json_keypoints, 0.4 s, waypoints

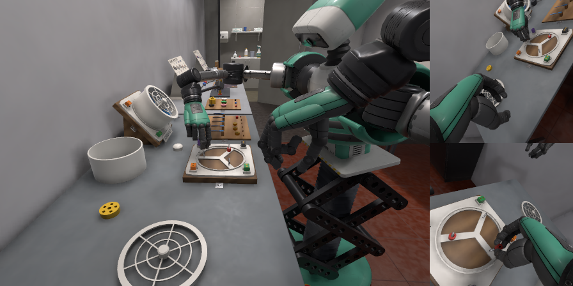R 496 17 925, -1 0 -100, -18 98 0, 4, tips 14 38 124, 24 56 125, 6 58 124, -10 43 56, -22 42 51. L 366 357 1048, 0 -1 -100, -82 58 0, 24, tips 15 -27 124, 24 -67 125, 6 -66 125, -10 -41 66, -21 -39 60. Camera 523 656 1237, -9 -90 -43, -99 11 -1
{"right": {"points": [497.3, 17.8, 1045.0, 498.5, 5.5, 925.1, 494.2, 29.4, 925.0], "thumb": [14.5, 37.5, 123.6], "index": [24.2, 56.0, 124.9], "middle": [6.3, 57.6, 124.0], "ring": [-9.8, 43.3, 55.6], "little": [-22.1, 42.0, 50.8]}, "left": {"points": [366.3, 358.2, 1168.0, 347.8, 370.1, 1048.0, 383.7, 344.5, 1048.0], "thumb": [14.8, -27.4, 124.3], "index": [24.2, -66.7, 125.4], "middle": [6.2, -66.3, 125.3], "ring": [-9.9, -40.7, 65.5], "little": [-21.3, -39.1, 60.0]}}

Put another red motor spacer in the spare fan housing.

{"right": {"points": [496.8, 16.9, 1041.7, 498.0, 6.9, 921.7, 494.5, 26.6, 921.7], "thumb": [17.5, 48.5, 120.6], "index": [22.0, 49.8, 122.4], "middle": [6.1, 53.3, 122.0], "ring": [-9.9, 43.6, 55.4], "little": [-21.7, 42.0, 50.8]}, "left": {"points": [366.3, 358.4, 1168.0, 347.3, 370.1, 1048.0, 384.3, 344.5, 1048.1], "thumb": [14.9, -26.8, 124.3], "middle": [6.1, -66.7, 125.3], "little": [-21.3, -39.4, 59.7]}}
